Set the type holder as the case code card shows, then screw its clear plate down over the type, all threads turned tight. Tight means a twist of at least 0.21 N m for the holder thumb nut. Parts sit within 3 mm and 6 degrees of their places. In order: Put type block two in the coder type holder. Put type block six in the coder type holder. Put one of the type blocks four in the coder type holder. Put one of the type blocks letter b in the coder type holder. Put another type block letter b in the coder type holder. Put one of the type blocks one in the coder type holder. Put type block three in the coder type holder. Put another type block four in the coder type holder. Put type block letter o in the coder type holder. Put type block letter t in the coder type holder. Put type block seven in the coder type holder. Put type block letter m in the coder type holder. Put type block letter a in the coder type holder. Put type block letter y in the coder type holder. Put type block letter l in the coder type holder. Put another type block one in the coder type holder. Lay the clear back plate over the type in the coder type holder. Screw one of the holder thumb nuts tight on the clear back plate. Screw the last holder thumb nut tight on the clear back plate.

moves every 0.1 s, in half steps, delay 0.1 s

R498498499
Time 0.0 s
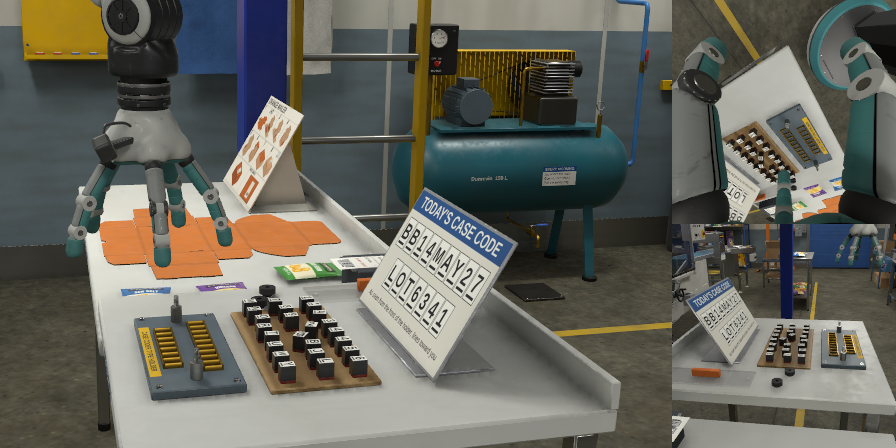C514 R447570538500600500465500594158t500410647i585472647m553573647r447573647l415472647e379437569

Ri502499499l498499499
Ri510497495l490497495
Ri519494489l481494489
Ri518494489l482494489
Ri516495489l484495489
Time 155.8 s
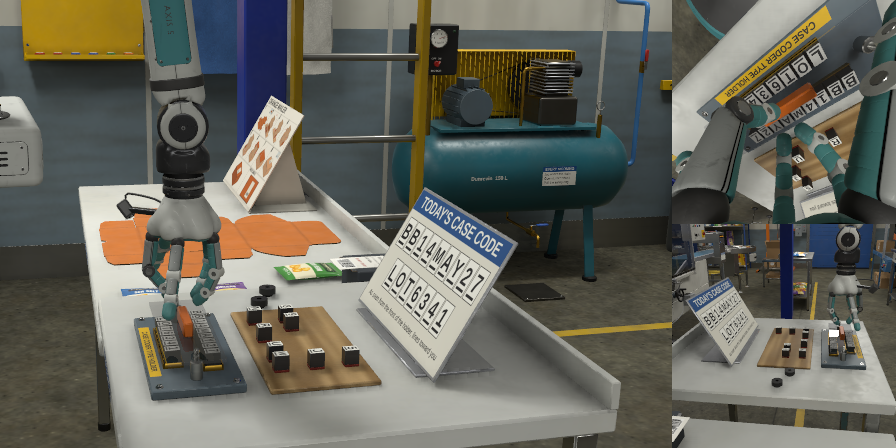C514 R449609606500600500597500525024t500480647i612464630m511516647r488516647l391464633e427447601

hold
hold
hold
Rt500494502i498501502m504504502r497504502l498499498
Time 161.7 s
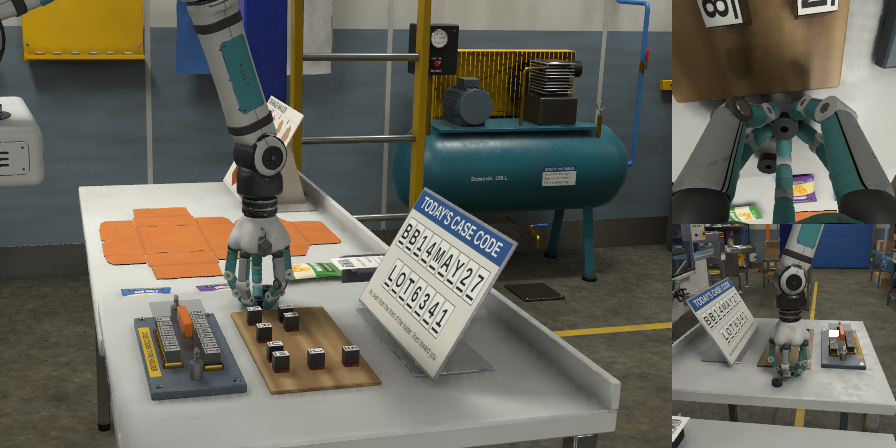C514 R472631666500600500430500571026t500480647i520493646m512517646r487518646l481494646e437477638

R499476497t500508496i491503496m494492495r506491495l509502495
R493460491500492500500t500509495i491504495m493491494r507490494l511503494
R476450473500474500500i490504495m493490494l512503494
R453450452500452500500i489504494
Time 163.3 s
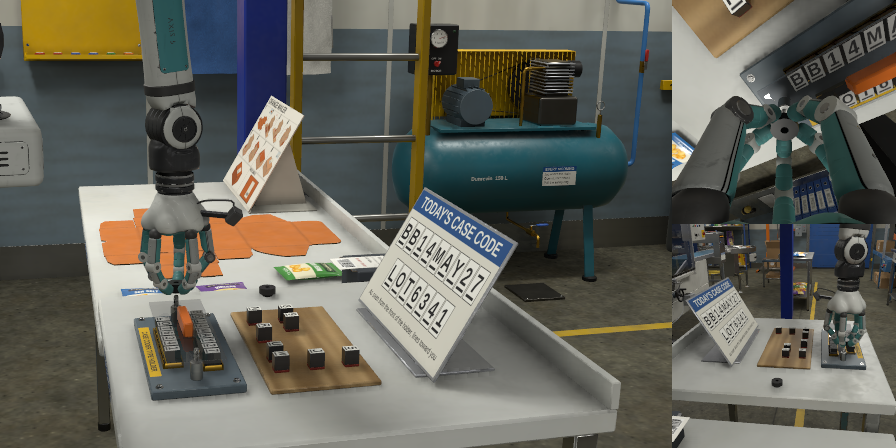C514 R441615636500600500406500465024t500481646i519494645m512516646r488517646l482494646e425453624

hold
hold
R498500499
R496504499
R496506499
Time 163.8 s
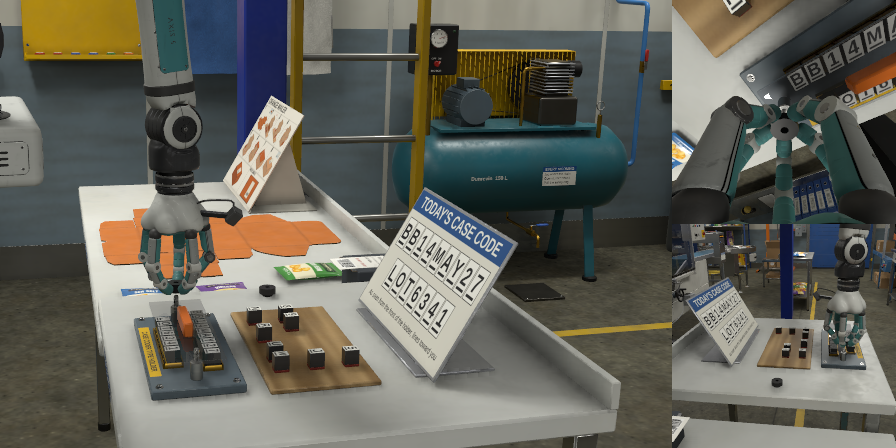C514 R441616636500600500406500465024t500481646i519494645m512516646r488517646l482494646e425453625

R499506497
R499506497
R499508497
R499508497
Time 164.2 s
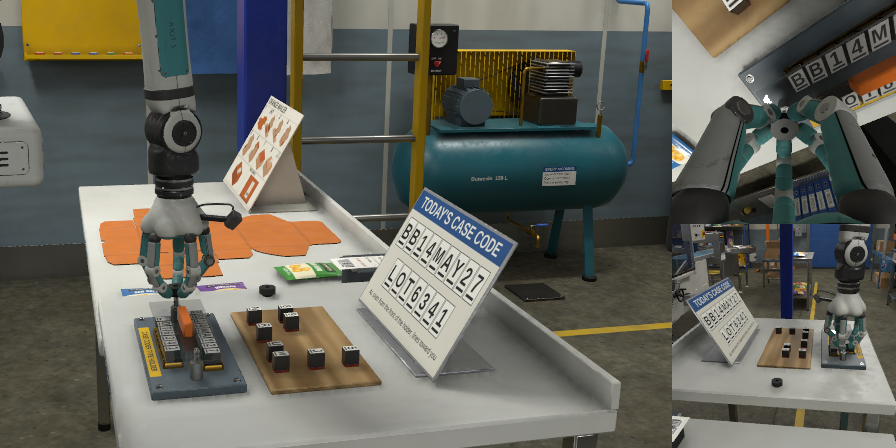C514 R441617636500600500406500465024t500481646i519494645m512516646r488517646l482494646e426454626

R499506497i489505494r509489493l513502493
hold
R499500497
hold
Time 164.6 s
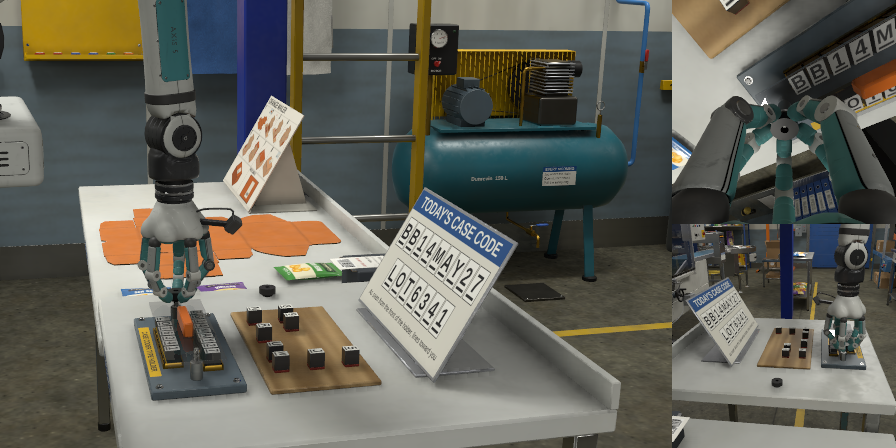C514 R441619636500600500406500465024t500481646i519494645m512516646r488517646l482494646e427456626

hold
R499498497500524500500t500512494i487506493m490487492r510488492l515503492
R499498497500550500500t500514492i485507491m489486490r512486490l517504490
R499498497500574500500i484507491m489485490
R499498497500592500500
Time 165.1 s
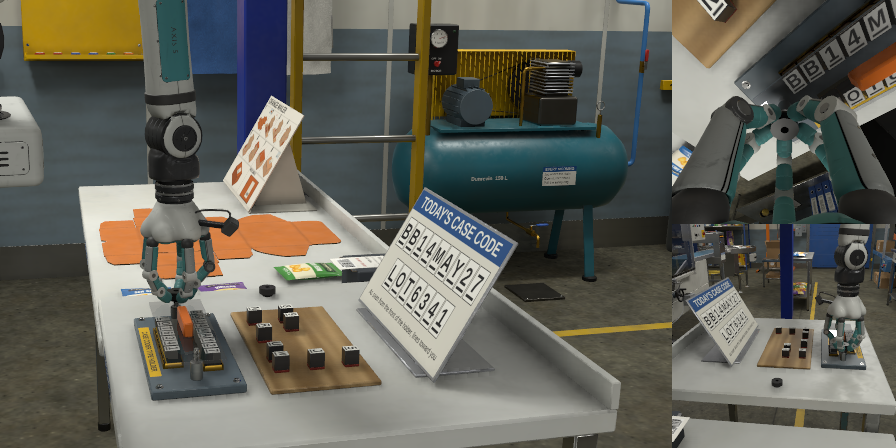C514 R441619636500600500402500482024t500481646i519493645m512516646r488517645l482494645e427456626

R497498497500602500500m488485490r511485490
R497498497500604500500
R497498497500604500500
R498498499500606500500
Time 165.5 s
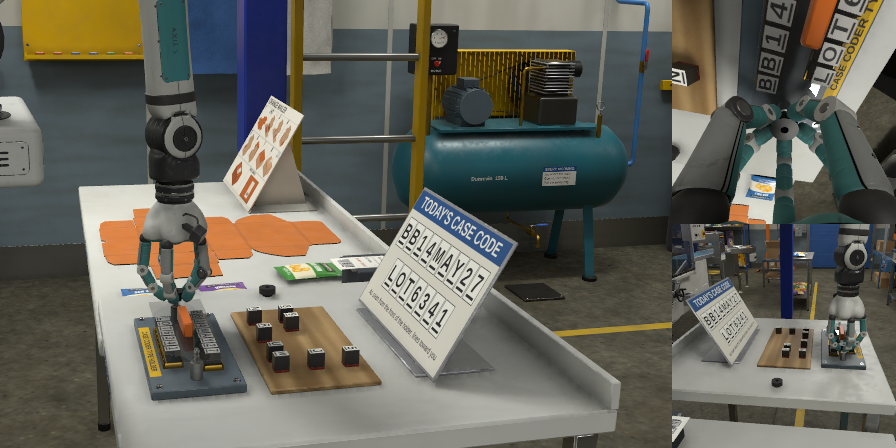C514 R441619636500600500414500552023t500481646i519493645m512516646r488516645l482495645e427456626

R498498499500606500500
R498498499500608500500
R498498499500610500500
R498498499500610500500
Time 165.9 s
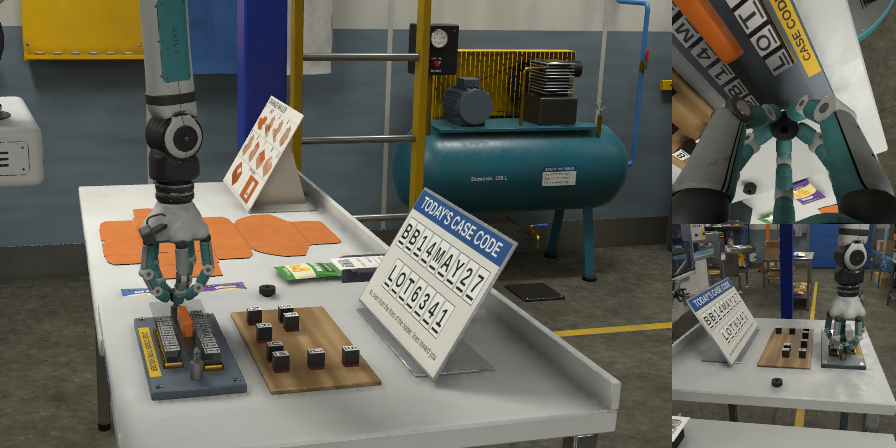C514 R441619636500600500477500597023t500481646i519493645m512516646r488516645l482494645e427456626

R498498499500610500500
R498498499500610500500i485508491m488486490r512486490l518502490
R498498499500612500500
R498498499501612498500
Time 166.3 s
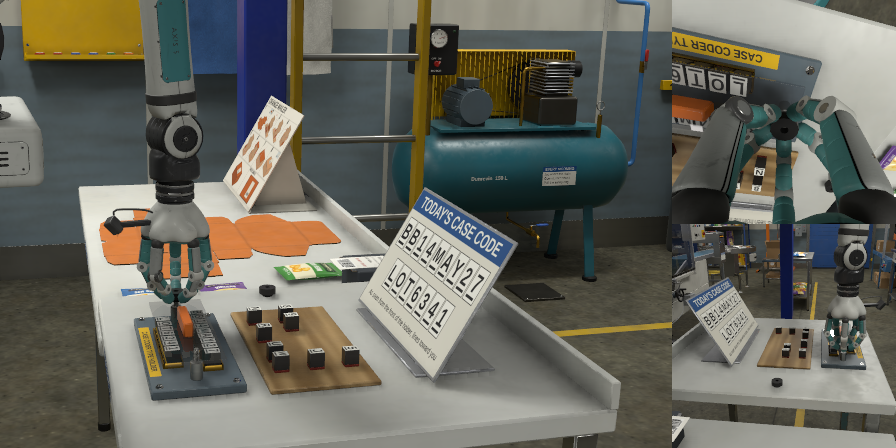C514 R441619636499600499555501584023t500481646i519493645m512516646r488516645l482494645e427456626

R499498497501610498500
R499498497500610500500
R500498500500610500500
R501498498500610500500
